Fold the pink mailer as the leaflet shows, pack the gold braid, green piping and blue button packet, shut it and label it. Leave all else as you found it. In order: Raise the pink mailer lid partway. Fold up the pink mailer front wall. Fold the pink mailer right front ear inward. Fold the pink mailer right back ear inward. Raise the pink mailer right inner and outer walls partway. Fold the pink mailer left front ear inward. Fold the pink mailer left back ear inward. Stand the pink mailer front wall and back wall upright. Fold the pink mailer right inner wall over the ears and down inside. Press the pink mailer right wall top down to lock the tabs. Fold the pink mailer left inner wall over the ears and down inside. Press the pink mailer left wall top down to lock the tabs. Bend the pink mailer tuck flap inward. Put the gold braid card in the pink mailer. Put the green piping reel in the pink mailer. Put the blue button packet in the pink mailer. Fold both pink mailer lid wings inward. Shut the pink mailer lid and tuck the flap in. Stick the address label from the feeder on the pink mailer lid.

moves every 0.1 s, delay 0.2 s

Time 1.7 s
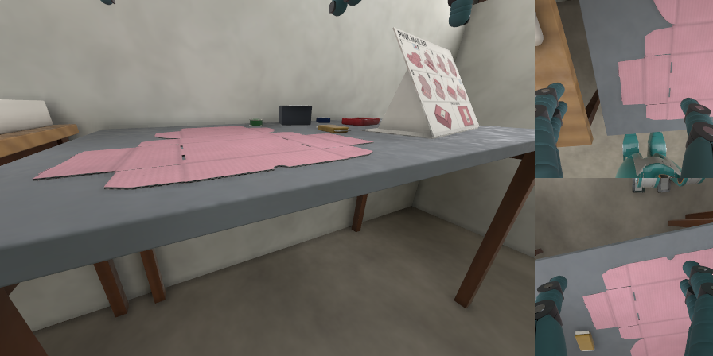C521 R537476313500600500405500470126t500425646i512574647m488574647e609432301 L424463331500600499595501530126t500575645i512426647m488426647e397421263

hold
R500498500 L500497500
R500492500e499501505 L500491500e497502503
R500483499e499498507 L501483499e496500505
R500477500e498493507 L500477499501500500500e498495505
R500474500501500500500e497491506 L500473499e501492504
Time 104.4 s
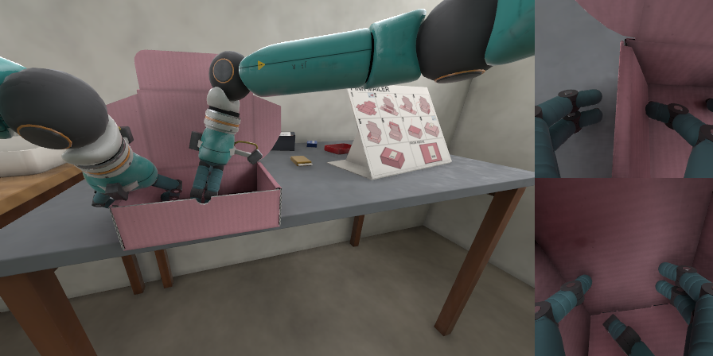C521 R469546335472596492515496401074t500455645i512546646m488545647e556483319 L440546337481574564596500528043t500530632i512471633m488471634e391478262

Lt500488494i500510495m500510495
hold
Lm500508496
L497501500t500493497i500505498m500505498
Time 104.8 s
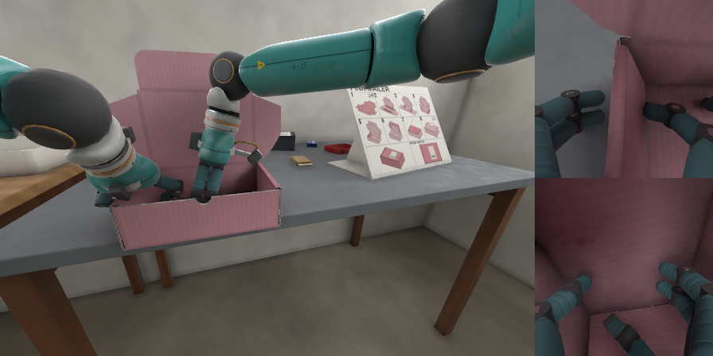C521 R469546335472596492515496401074t500455645i512546646m488545647e556483319 L441546337482574564596500528035t500526630i512474631m488474631e391478262

L496501500t500493497i500504499m500504499
L495501500t500492497i500505499m500504499
L495501500t500490496i500506499m500505499
L494501500t500489496i500507499m500506499
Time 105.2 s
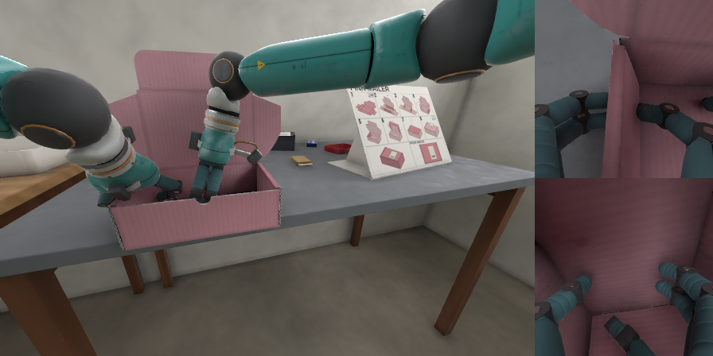C521 R469546335472596492515496401074t500455645i512546646m488545647e556483319 L441546337482574564596500527022t500521628i512482628m488482628e391478262

Lt500487494i500507498m500507498
R501512499 L494502501t500486493i500508497m500508497
hold
Lt500485492
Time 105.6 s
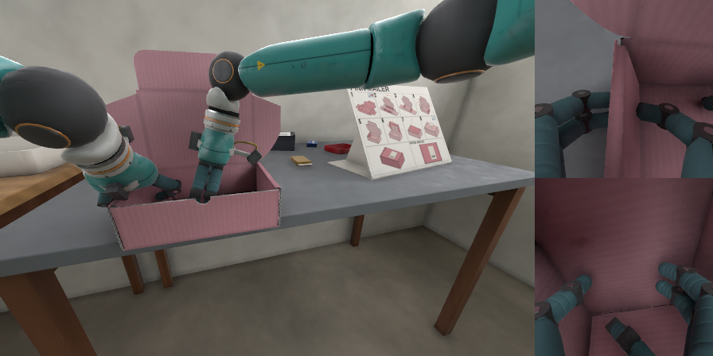C521 R469546334472596492515496401074t500454645i512546646m488545647e556483319 L440546336482574564596499527021t500521629i512483629m488483629e391478261

Li500508496
Lt500484492m500508497
Lt500484491i500509495
hold
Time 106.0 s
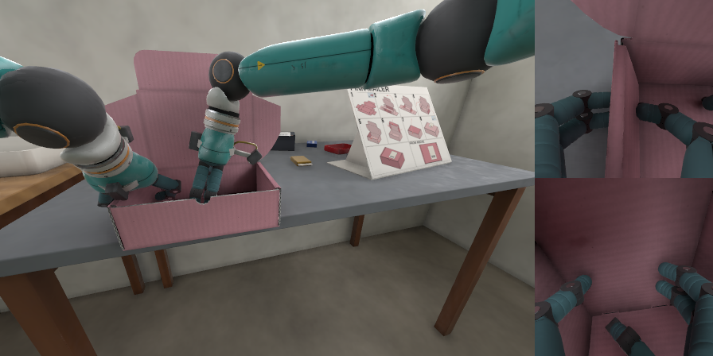C521 R469546335472596492515496401074t500454645i512546646m488545647e556483319 L440546336483574565596499527020t500520629i512484629m488484629e390478261

Lt500484491m500509496
Lt500484491i500511495m500511495
Lt500484491i500511495
Li500511496m500511496
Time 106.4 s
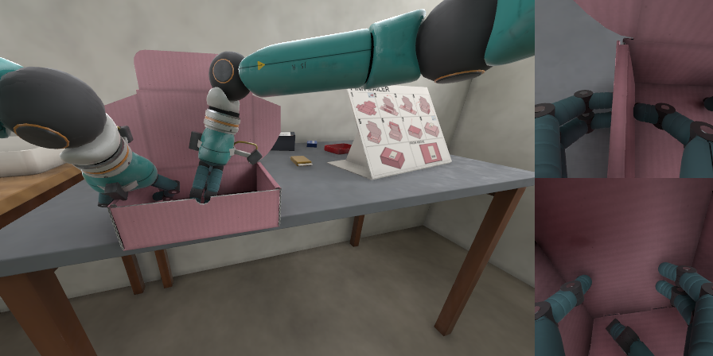C521 R469546334472596492515496401074t500454645i512546646m488545647e556483319 L440546336482574564596499527014t500517628i512486628m488486629e390478261

Lt500486492i500511496m500511496
Lt500487492i500511495m500511495
R501501499500499501500 Lt500486492i500512495m500512495
R502481499501497503500t500500501 Lt500485491i500513494m500513494
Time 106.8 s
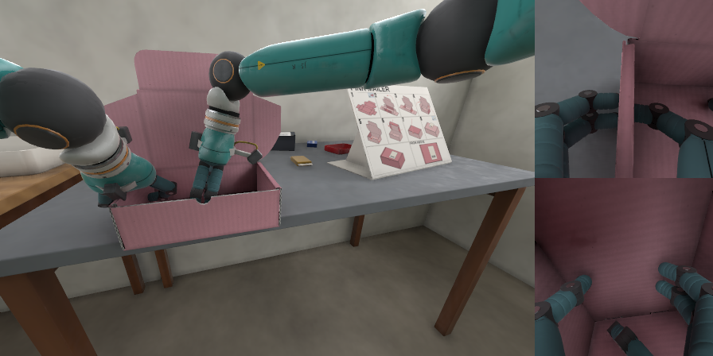C521 R469546335472596492515496401074t500454645i512546646m488545647e557483319 L439546336481575564596500528005t500511627i512489628m488489628e390478261

R502467500503494508500t500501500m500499500e518484502
R503468501505490513500i500499500
R504480501505487515500
R504487501505486516500
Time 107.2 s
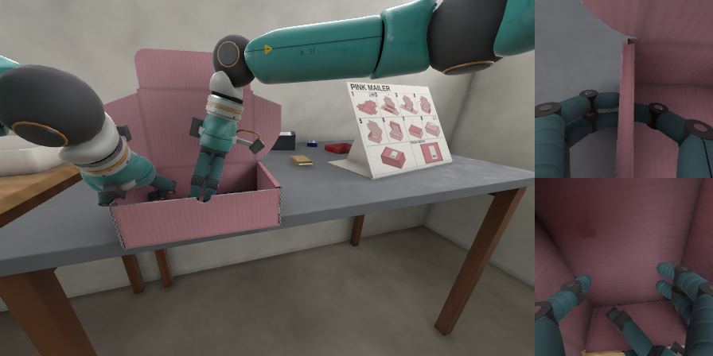C521 R470539334467594493520499402074t500454646i512545647m488545647e561479319 L439546336481574564596500528004t500511628i512490629m488490629e391477261

R503488502505486517500
R503489501505486517500
R499491501506486517500
R494494500506486517500
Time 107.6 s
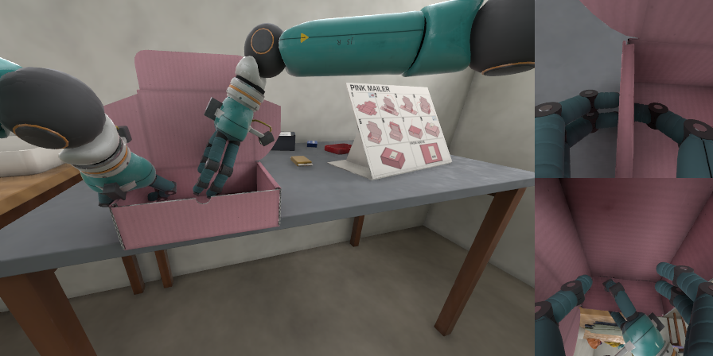C521 R471531335447584491538514408072t500455645i512544647m488544647e573481318 L439546336481574564596500528004t500511628i512490629m488489629e391477261

R483499497505486516500
R468506494505486516500
R457512491505488515500
R452515489504491512500
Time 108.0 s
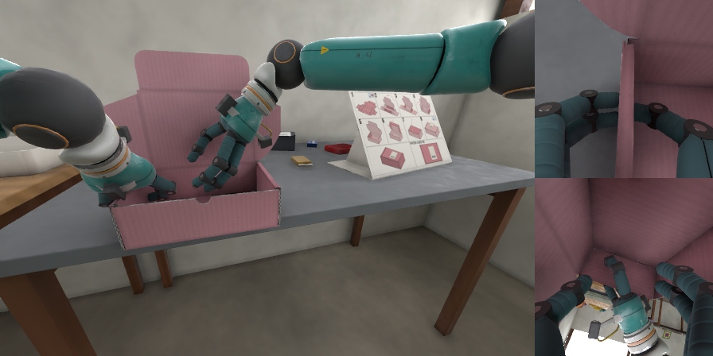C521 R465528334429568483551534421072t500455645i512544647m488544647e574492315 L439546336481574564596500528004t500511628i512490629m488489629e391478261

R462512491503494507500
R481506495
R496502499501500501500
hold
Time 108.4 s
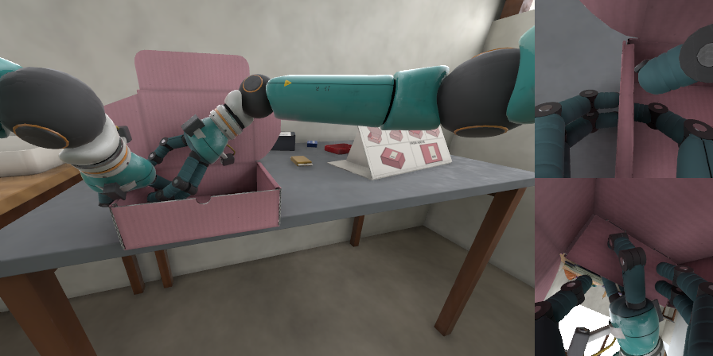C521 R449532329422558477554545429072t500455645i512544647m488544647e563499314 L439546336481574564596500528004t500511628i512490629m488489629e391477261

hold
hold
hold
R501500499 Li500514492m500513492
hold
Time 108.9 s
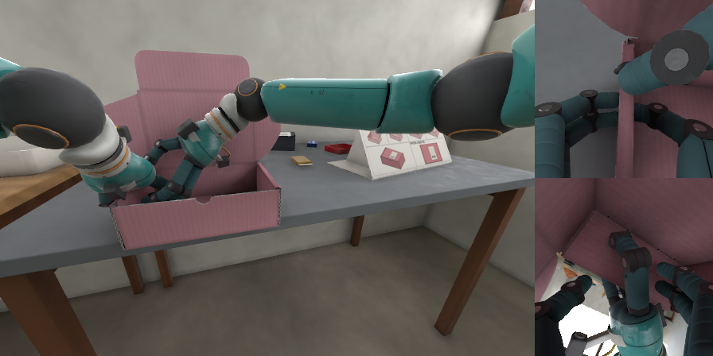C521 R448533329421558478554546429072t500455645i512544647m488544647e563499314 L439546336481574564596500528004t500511628i512490629m488489629e391478261

hold
hold
R501502503
R501505505
R501508503
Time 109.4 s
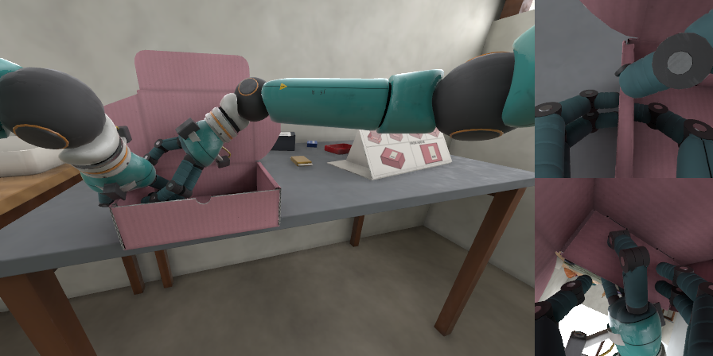C521 R448533329421558478554546429072t500455645i512544647m488544647e563499314 L439546336481574564596500528004t500511628i512490629m488489629e391478261

R501510501500501500500
R501512500
R502517500t500501500
R504522500
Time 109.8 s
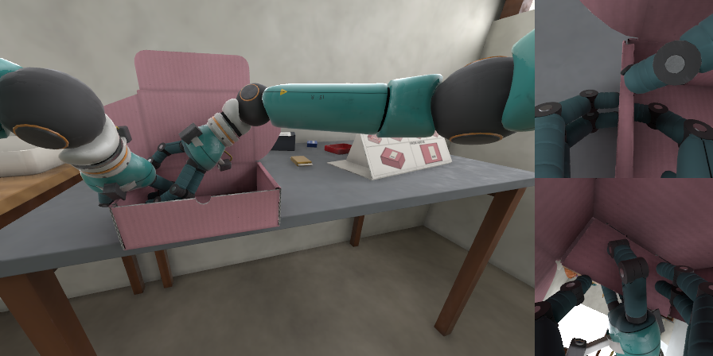C521 R449535330421557478553547429073t500454645i512544647m488544647e563501313 L439546336481574564596500528004t500511628i512490629m488489629e391478261

R505526501t500504501 Lt500488492i500511494m500510494
R504524503t500507501 Lt500496497i500504498m500504498
R504522503t500510501 Lt500501499i500499500m500499500
R503521503t500513501 Lt500502499i500498500m500498500
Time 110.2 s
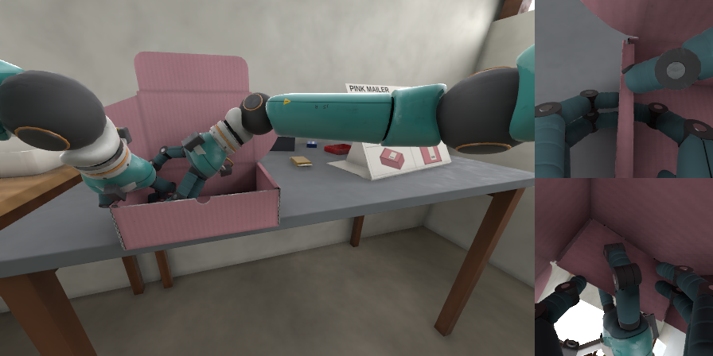C521 R449537330419554479551551431080t500448644i512544647m488544647e564504312 L439546337481574564596500528004t500511629i512490629m488490629e390478261

R502520504494501493500t500515501 Lt500503499i500496500m500496500
Rt500517501 Lt500503500i500496500m500496500
Rt500519501 Lt500503500
Rt500520501
